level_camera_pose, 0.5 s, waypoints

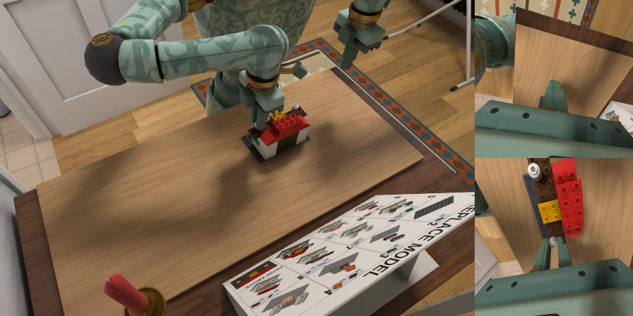R 52 579 510, 0 100 1, 50 1 -86, 14. L 281 532 662, 0 100 0, 50 0 -86, 0. Base. Camera 1470, 0 82 57, 100 0 0
R513645378500600501550501414014 L570633416500600500550500414000 B500500500

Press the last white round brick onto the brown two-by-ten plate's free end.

R513648377500600500550501414000 L570633415500600500550500414000
